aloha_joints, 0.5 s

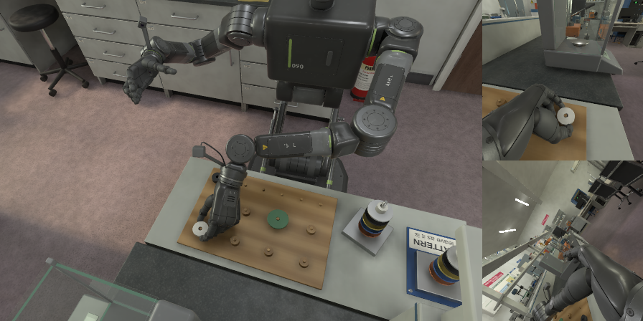R joints -25 40 60 133 110 -33 58, 378 -381 1044, 54 83 15, 83 -55 2, 96, tips 15 -12 123, 21 106 124, 4 106 125, -13 107 122, -28 104 102. L joints 91 -6 -89 67 33 -67 123, 644 -179 828, 28 -52 -81, -89 -46 -2, 22, tips 15 -21 124, 15 -72 125, 7 -43 69, -10 -40 61, -21 -40 55. Torso joints 173. Base. Camera 925 40 1513, -58 -21 -78, -28 96 -5
[1.589, -0.101, -1.562, 1.163, 0.577, -1.173, 2.154, 0.22, 0.015, -0.021, 0.124, 0.015, -0.072, 0.125, 0.007, -0.043, 0.069, -0.010, -0.040, 0.061, -0.021, -0.040, 0.055, -0.444, 0.698, 1.052, 2.322, 1.927, -0.574, 1.004, 1.00, 0.015, -0.012, 0.123, 0.021, 0.106, 0.124, 0.004, 0.106, 0.125, -0.013, 0.107, 0.122, -0.028, 0.104, 0.102, 0.173, 0.000, 0.000, 0.000]

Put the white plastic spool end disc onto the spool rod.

[1.617, -0.085, -1.542, 1.197, 0.601, -1.208, 2.146, 0.07, 0.015, -0.028, 0.123, 0.016, -0.065, 0.124, 0.007, -0.043, 0.064, -0.010, -0.041, 0.057, -0.021, -0.041, 0.052, -0.444, 0.698, 1.052, 2.322, 1.927, -0.574, 1.005, 1.00, 0.015, -0.012, 0.123, 0.021, 0.106, 0.124, 0.004, 0.106, 0.125, -0.013, 0.107, 0.122, -0.028, 0.104, 0.102, 0.173, 0.000, 0.000, 0.000]
